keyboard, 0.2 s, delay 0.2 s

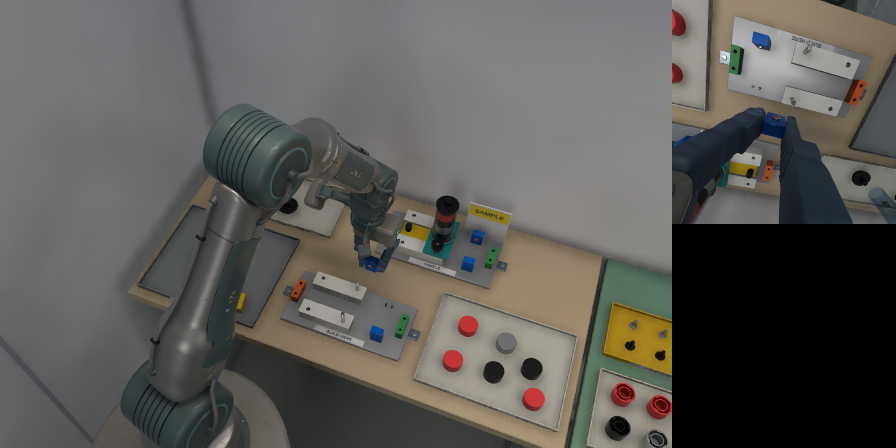R 42 1132 772, -1 100 0, -91 -1 42, 25. Base. Camera 1261, -2 79 61, 100 2 0

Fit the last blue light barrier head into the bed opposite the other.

> d7 f29 s9 x25
